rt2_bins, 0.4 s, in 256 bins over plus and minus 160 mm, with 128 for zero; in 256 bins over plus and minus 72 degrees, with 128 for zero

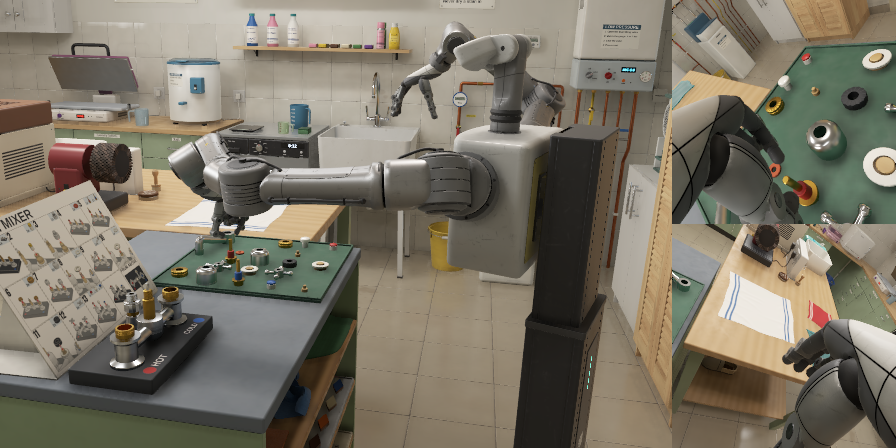R 446 -401 1237, 0 0 -100, 100 0 0, 104, tips 9 -10 133, 25 112 135, 7 113 135, -11 113 131. L 724 107 947, -1 1 -100, 18 98 0, 19, tips 16 -26 122, 17 -75 124, 7 -47 80, -11 -43 71. Base. Camera -352 1360 1464, 49 -82 -28, -86 -52 2

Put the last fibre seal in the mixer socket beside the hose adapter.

0 128 127 128 128 128 128 0 128 128 128 128 128 128 128 128 128 128 128 128 151 74 112 128 128 128 208 128 128 128 128 128 128 128 128 128 128 128 128 128 128 128
